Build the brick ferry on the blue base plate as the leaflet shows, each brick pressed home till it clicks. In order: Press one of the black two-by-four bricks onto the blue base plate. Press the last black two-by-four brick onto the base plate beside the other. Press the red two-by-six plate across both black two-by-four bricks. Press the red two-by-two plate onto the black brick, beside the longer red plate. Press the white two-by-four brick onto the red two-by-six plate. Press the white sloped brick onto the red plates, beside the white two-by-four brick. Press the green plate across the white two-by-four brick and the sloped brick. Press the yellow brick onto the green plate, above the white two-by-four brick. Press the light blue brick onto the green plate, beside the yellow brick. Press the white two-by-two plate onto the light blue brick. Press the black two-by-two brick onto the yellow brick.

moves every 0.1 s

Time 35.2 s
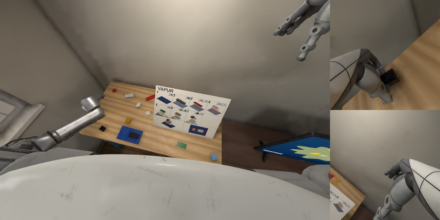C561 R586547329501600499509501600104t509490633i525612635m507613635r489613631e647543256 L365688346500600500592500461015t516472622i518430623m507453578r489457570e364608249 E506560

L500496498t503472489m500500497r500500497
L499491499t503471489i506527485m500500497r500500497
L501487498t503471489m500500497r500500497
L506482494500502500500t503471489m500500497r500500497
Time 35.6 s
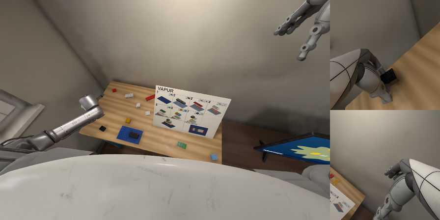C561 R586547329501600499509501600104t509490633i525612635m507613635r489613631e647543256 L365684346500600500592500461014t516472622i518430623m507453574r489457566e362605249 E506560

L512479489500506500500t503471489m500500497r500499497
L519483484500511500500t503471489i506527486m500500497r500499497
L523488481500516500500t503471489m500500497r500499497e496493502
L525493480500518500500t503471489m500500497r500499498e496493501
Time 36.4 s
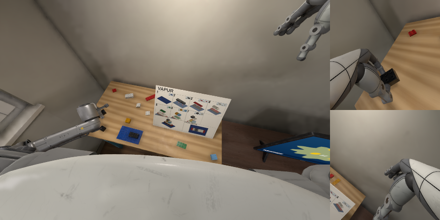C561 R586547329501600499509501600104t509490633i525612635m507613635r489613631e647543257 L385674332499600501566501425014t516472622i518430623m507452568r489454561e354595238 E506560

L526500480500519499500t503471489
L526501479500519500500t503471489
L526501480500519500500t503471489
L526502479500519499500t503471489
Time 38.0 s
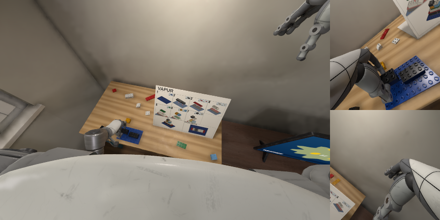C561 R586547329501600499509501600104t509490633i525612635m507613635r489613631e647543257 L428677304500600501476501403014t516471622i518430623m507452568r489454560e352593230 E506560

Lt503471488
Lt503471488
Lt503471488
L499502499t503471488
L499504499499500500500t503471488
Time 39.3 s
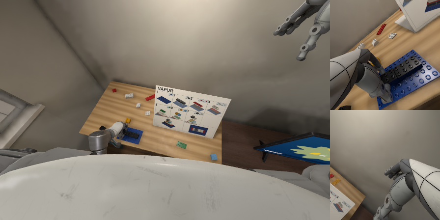C561 R586547329501600499509501600104t509490633i525612635m507613635r489613631e647543257 L428686303501600499476499403014t516471622i518430623m507452568r489454560e355597229 E506560

Lt503471488
Lt503471489
Lt503471489
L499503498t503471489
L499506498t503471488
L499509498t503471488
L499512498t503471489
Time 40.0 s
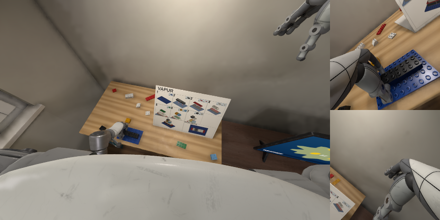C561 R586547329501600499509501600104t509490633i525612635m507613635r489613631e647543257 L428686304501600499476499403015t516472621i518430623m507452568r489454560e355598229 E506560

L499515498t503471490
L499515498t503471490
Lt503470490
L499513497499500500500t503470490
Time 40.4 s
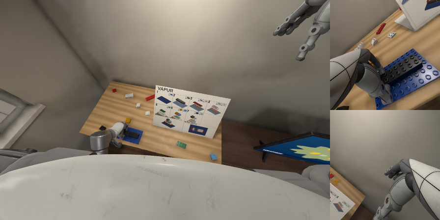C561 R586547330501600499509501600104t509490633i525612635m507613635r489613631e647543258 L428688304501600499476500403015t516473621i518431622m507452568r489454560e356599230 E506560

L499512497t502477494i504520491
L498508497t500492499i501507498
L498504497t500500501i500500501
L499501497t500501500i499499500
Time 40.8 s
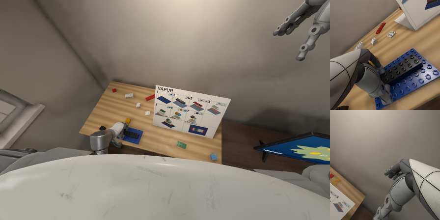C561 R586547330501600499509501600104t509490633i525612635m507613635r489613631e647543257 L428688304501600499476499403016t516473621i518430622m507452568r489454560e356599229 E506560

L499499497t500501500
L499498497t500501499i500500499
Lt500503500i500498500
Lt499507500i499491500m500501504r500501503
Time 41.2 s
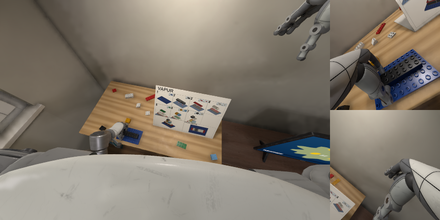C561 R586547329501600499509501600104t509490633i525612635m507613635r489613631e647543257 L428687303501600498476499403019t515476621i518429622m507452568r489454560e356598229 E506560

Lt499507501i499489501m500502507r500502506
L499501499t499504501i499492501m500502508r500503507
Lt500500501m500500507r500502507
L499500499t500498500m500499505r500501505
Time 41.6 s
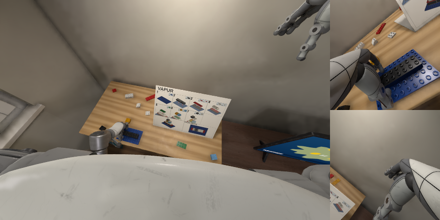C561 R586547329501600499509501600104t509490633i525612635m507613635r489613631e647543257 L428687303501600498476499403029t514482622i517419623m507454576r489457568e355598229 E506560

L500496498m500499504
L500491499t500499500e499497522
L502485502r500500501e497495526
L505481508e498495530
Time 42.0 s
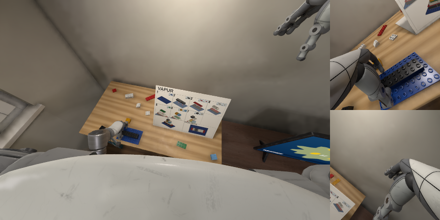C561 R586547329501600499509501600104t509490633i525612635m507613635r489613631e647543257 L428682304501600499476499403028t515480622i517419623m507453580r489457571e354595231 E506560

L510483519500502500500
L516488530500504500500t500499500i500501500
L520492538500505500500t500496500i500505500
L522495542500507500500t501492500i500508500
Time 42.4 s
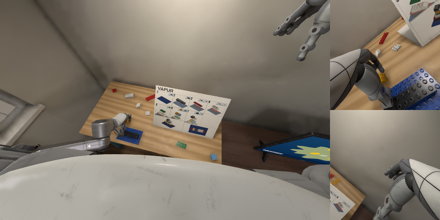C561 R586547329501600499509501600104t509490633i525612635m507613635r489613631e647543257 L435676316500600498471499404027t515479622i517420623m507453580r489457571e355596244 E506560

L523497544501507500500t502490500i501510500
L524498545501507500500t502489500i502511500e523507561
L523499544500507500500t502489500i502511500
L523500544500507500500t500499500i500502500
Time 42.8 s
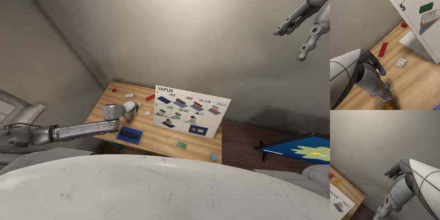C561 R586547329501600499509501600104t509490633i525612635m507613635r489613631e647543257 L445675337500600498461499408008t517467622i519433624m507453580r489457571e362598264 E506560

L523500544501507500500t501492498i501508497m500500499r500500499
L523500544501507500500t500499500i499501500m499500500r500499500
L523501544501507500500t501496501i500504501r499500500
L523502544501507500500t500499500i500500501m500500501r500500501e537496552
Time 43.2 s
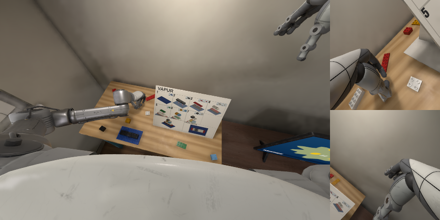C561 R586547329502600499509501600104t509490633i525612635m507613635r489613631e647543256 L455675357500600499451499413002t518463622i519436623m506453580r489456571e372599282 E506560

L522503542501506500500t501487495i502513494m500500498r500500498e539494550
L521504540501506500500t500499500i500501500m500500501r501500500
L518506533501505500500t500495499i501505498m500500499r500500499
L514507525t499504503i499496503m500500502r500500501
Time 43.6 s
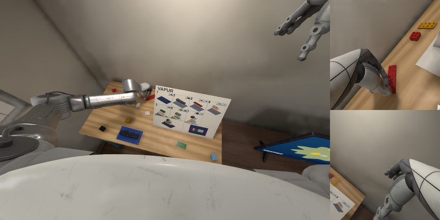C561 R586547329501600499509501600104t509490633i525612635m507613635r489613631e647543256 L464677375499600500443499418000t518458621i519441622m507453579r490456571e383596297 E506560

L508509513
L503509504i499497502
L500506499
hold
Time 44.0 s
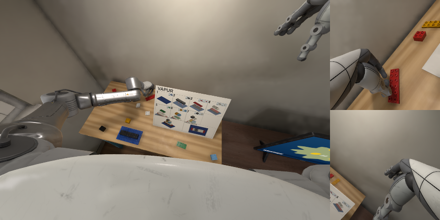C561 R586547329501600499509501600104t509490633i525612635m507613635r489613631e647543256 L466679380500600500443500418000t518460623i519439624m507453580r489456571e388598299 E506560

L500502497
hold
L500503497
L500509495499501499500
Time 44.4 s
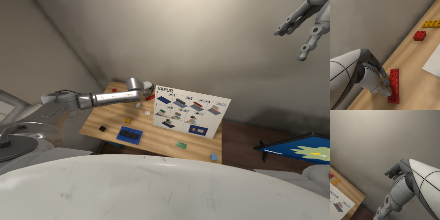C561 R586547329501600499509501600104t509490633i525612635m507613635r489613631e647543256 L466680380500600500443500418000t518460623i519439624m507453580r489456571e388598299 E506560

L501515494499502499500
L501517495
L500516496
L500514496
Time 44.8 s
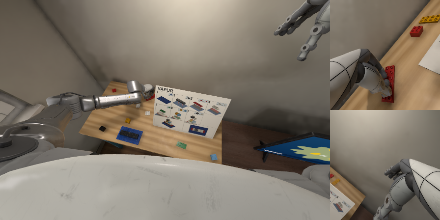C561 R586547329501600499509501600104t509490633i525612635m507613635r489613631e647543256 L466687379501600499442500419000t518460623i519439624m507453580r489456571e390601298 E506560

L499511496
L495507497
L490506498t500501500
L482506499
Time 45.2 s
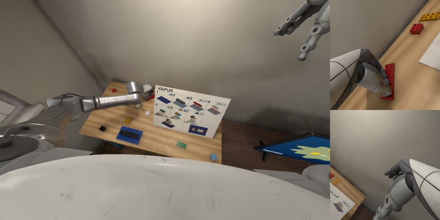C561 R586547329501600499509501600104t509490633i525612635m507613635r489613631e647543257 L464688380501600500442500419000t518459622i519440623m507453580r489456571e390602298 E506560

L475506500i500498501
L473505499
L472505499i499497502
L473505499
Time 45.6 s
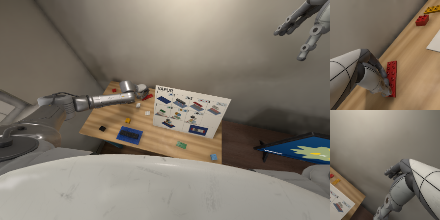C561 R586547329501600499509501600104t509490633i525612635m507613635r489613631e647543256 L453688381501600500442500419000t518458621i519438624m507453581r489456571e385599297 E506560

L475505499t499503502e507487516
L480505497e510488517
L485504497t499504503e512492515
L492500495e513494515
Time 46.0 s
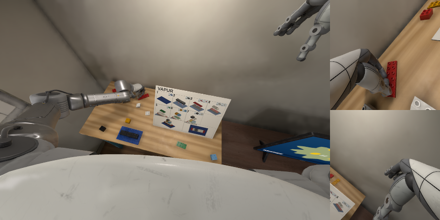C561 R586547329501600499509501600104t509490633i525612635m507613635r489613631e647543256 L446688382501600500442500419000t518459622i519438624m507453581r489456571e382595296 E506560

L497496495t499507503i500498500e513493516
L499490496t498509501i499495500e512491517
L500486496t499508499i499492499
L501486495t499508498i499490499
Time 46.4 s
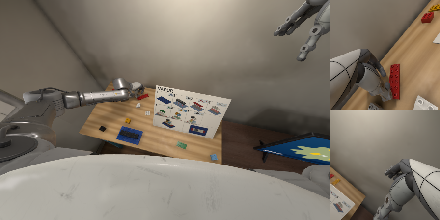C561 R586547329501600499509501600104t509490633i525612635m507613635r489613631e647543256 L445683382500600500442500418010t516469623i518432624m507453581r489456571e379592296 E506560

L501490495t499509499i499489500
L501496496t498510499i498489500
L501500496
Li499496500
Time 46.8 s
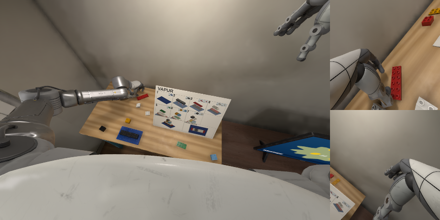C561 R586547329501600499509501600104t509490633i525612635m507613635r489613631e647543256 L446680382500600500442500419026t515479622i517420624m507453581r489456571e378590297 E506560

hold
hold
L500500496499497500500
L500499496499493499500
L501499496499488498500
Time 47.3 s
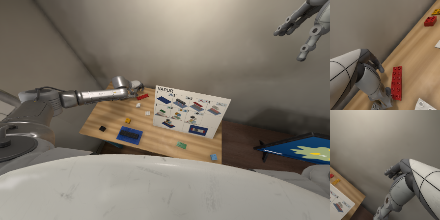C561 R586547329501600499509501600104t509490633i525612635m507613635r489613631e647543256 L445680382501600499446500416027t515480622i516419624m507453581r489456571e378591295 E506560

L501499497498484497500
L500499497498483496500
L500498497499482497500
L500498497499481497500
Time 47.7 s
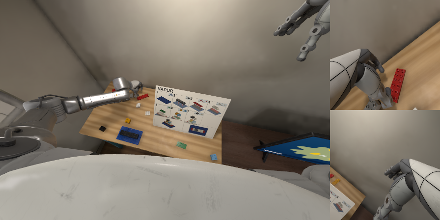C561 R586547329501600499509501600104t509490633i525612635m507613635r489613631e647543256 L446678382506600498469500405027t515480622i516419624m507453581r489456571e378598290 E506560

L501499497499482496500
L501500497500482497500
L502500496500482497500
L502501496500482497500e523517505
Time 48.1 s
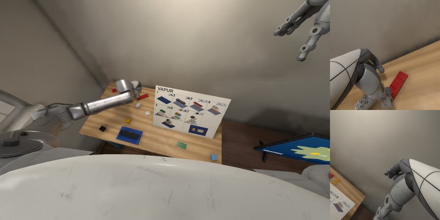C561 R586547329501600499509501600104t509490633i525612635m507613635r489613631e647543256 L446677381512599500497500400027t515480622i516419624m507453581r489456571e381606286 E506560

L503502496500482497500e524517506
L503503496501481496500e526518505
L502502496501481496500
L502503496501482497500
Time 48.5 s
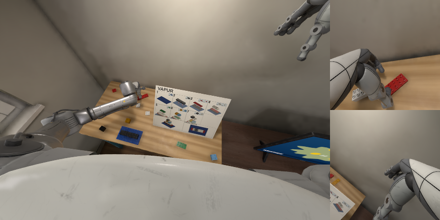C561 R586547329501600499509501600104t509490633i525612635m507613635r489613631e647543256 L448678381518598505525500403027t515480622i516419624m507453581r489456571e386613282 E506560

L502503496501484498500
L502505496501488498500
L503505497501493499500
L501504498
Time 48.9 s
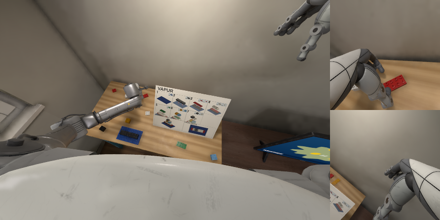C561 R586547329501600499509501600104t509490633i525612635m507613635r489613631e647543256 L449679380520598509543500410027t515480622i516419624m507453581r489456571e392618280 E506560

hold
hold
hold
L500507499
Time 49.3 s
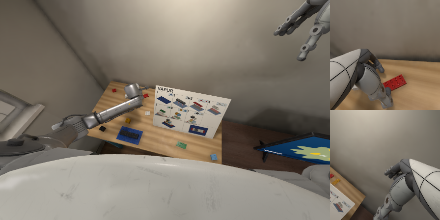C561 R586547329501600499509501600104t509490633i525612635m507613635r489613631e647543256 L449679380519598510543500410027t515480622i516419624m507453581r489456571e392618280 E506560

L500513499
L499518499
L499520499
L499516499
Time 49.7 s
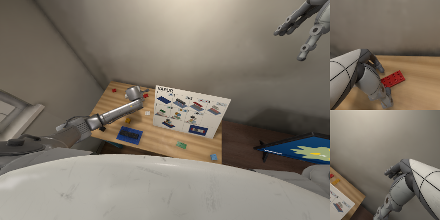C561 R586547329501600499509501600104t509490633i525612635m507613635r489613631e647543256 L449687380519598509543500410027t515480622i516419624m507453581r489456571e395621279 E506560

L499510499t500498501i500502500
L500507498t501495501i501506500
L500506498t501491500i501509500e514498515
Lt502490500i501505500
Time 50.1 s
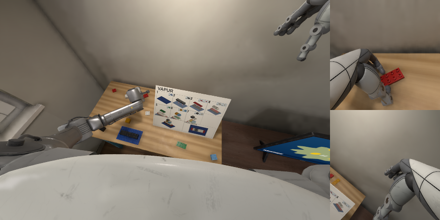C561 R586547329501600499509501600104t509490633i525612635m507613635r489613631e647543256 L449690381519598510543500410018t516473622i517426624m507453581r489456571e396621279 E506560

Lt501495500i501505500
Lt500499500i500502500
Lt500499499i501504499m500500499
Lt500496499i500505498m500500497r500500497
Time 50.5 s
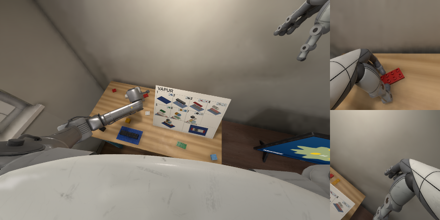C561 R586547329501600499509501600104t509490633i525612635m507613635r489613631e647543256 L449690381519598510543500410014t516471622i518428624m507453580r489456571e395621279 E506560

Lt501495499i501506498m500500496
Lt500496499i500504499r500500497
Lt500495499m500500497r500500497
Lt500495499i500504499m500500497r500500497
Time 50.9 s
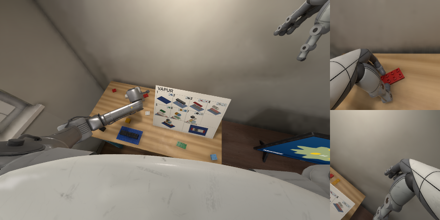C561 R586547329501600499509501600104t509490633i525612635m507613635r489613631e647543256 L449689381519598510543500410013t516470622i518429623m507453576r489456567e395621279 E506560

L500500498t500495499m500500497r500500497
L499497498t500495499m500500497r500499497
L499493498t500495499i501505499m500500497
L499489497t500494498i501506498m500500497r500499498
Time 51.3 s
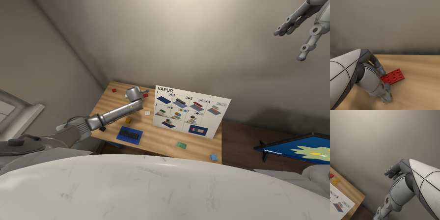C561 R586547329501600499509501600104t509490633i525612635m507613635r489613631e647543256 L449687380519598510543500410013t516470622i518429624m507453572r489455564e395621279 E506560

L498481492500501500500t500496499i501504499m500499498r500499498
L496475485500503500500t500496499r500499499
L493477471500507499500i500505499e482489498
L490483459500511499500t500495499i500506498e473487489
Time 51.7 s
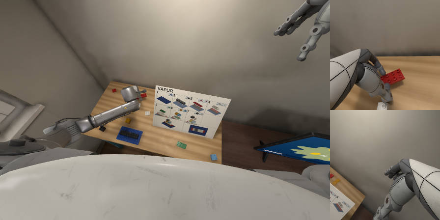C561 R586547329501600499509501600104t509490633i525612635m507613635r489613631e647543256 L447677371521597509536501407013t516470622i518429624m507452570r489454562e386618275 E506560

L487489451500513499500t501494498i501507497m500500499r500500499e470486483
L486494447499514498500t500493498m500499498r500499499e470485479
L486498445499514498500t501492498i502508497r500499498e471484478
L487500444500515499500t501491497i502509496e473482478
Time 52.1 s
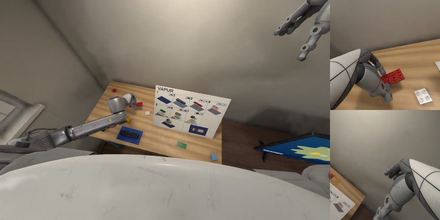C561 R586547329501600499509501600104t509490633i525612635m507613635r489613631e647543256 L442673349524597504517500401013t516470622i518429624m507451568r489453561e370610260 E506560

L487502444500515499500t501491497m500500499e475480479
L487503445499514498500t501490497
L486504445499514498500t501490497
L486504445499515499500
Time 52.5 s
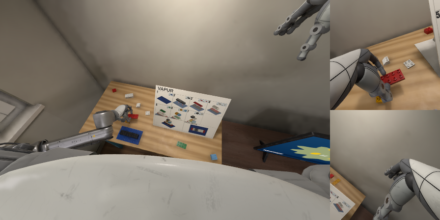C561 R586547329501600499509501600104t509490633i525612635m507613635r489613631e647543257 L437673326525597499495500400013t516470622i519429624m507451568r489453560e358601244 E506560

L487506445499515499500
L488507448499513498500
L489509455499510498500e492484492
L492510464499506499500e495491496
